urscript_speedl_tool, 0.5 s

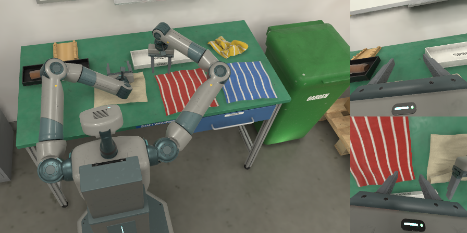R -17 1245 1252, 0 100 0, -100 0 2, 72. L -256 1277 1317, -23 24 94, 97 0 23, 99. Base. Camera 2195, 4 80 60, 100 -5 0

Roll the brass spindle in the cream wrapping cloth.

speedl(in_tool([0.000, 0.000, 0.000, 0.00, 0.00, 0.00]), a=5) # right
rq_move(112) # right
speedl(in_tool([-0.023, 0.000, 0.009, 0.00, 0.00, 0.00]), a=5) # left
rq_move(58) # left
set_base([0.000, 0.000, 0.000])
